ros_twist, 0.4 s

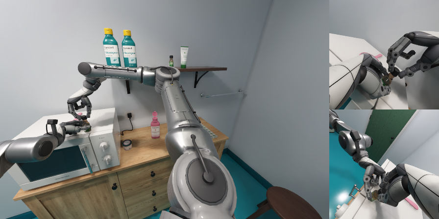R 683 -366 1162, 0 -1 -100, 64 77 -1, 18, tips 16 33 135, 26 67 136, 7 68 136, -11 44 67. L 684 -362 1108, -8 -94 -33, -100 9 0, 27, tips 15 -29 134, 26 -72 135, 7 -73 135, -11 -45 62. Camera 95 -88 1424, 39 -83 -41, -91 -43 0

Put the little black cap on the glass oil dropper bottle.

right_twist: {linear: {x: 0.001, y: 0.002, z: -0.016}, angular: {x: 0.00, y: 0.00, z: 0.00}}
right_gripper: {position: 0.016}
right_thumb: {thumb_x: 0.002, thumb_y: -0.005, thumb_z: -0.002}
right_index: {index_x: 0.000, index_y: 0.000, index_z: 0.000}
right_middle: {middle_x: 0.000, middle_y: 0.000, middle_z: 0.000}
right_ring: {ring_x: 0.000, ring_y: -0.001, ring_z: 0.002}
left_twist: {linear: {x: 0.000, y: 0.001, z: 0.000}, angular: {x: 0.00, y: 0.00, z: 0.00}}
left_gripper: {position: 0.012}
left_thumb: {thumb_x: 0.000, thumb_y: -0.003, thumb_z: 0.000}
left_index: {index_x: 0.000, index_y: 0.000, index_z: 0.000}
left_middle: {middle_x: 0.000, middle_y: 0.004, middle_z: -0.001}
left_ring: {ring_x: 0.000, ring_y: -0.003, ring_z: -0.006}
